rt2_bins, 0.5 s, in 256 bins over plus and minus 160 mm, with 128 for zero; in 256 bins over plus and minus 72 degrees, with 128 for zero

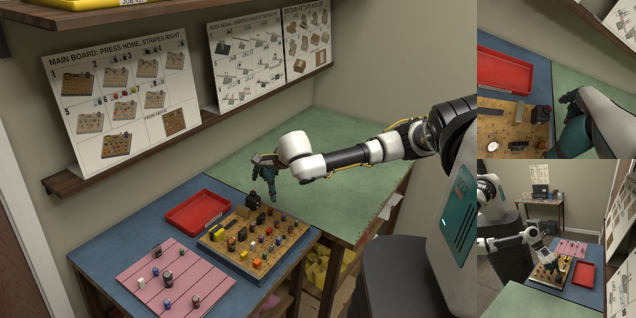R 362 -491 106, 4 1 -100, 58 -82 2, 72, tips 15 -12 123, 15 106 124, 6 44 74, -10 40 66, -21 39 60. Base. Camera 303 387 735, 13 -85 -52, -99 -16 1

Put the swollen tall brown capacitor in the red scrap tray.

0 109 125 107 128 132 120 65 128 128 128 128 128 128 128 128 128 128 128 128 128 128 128 128 128 128
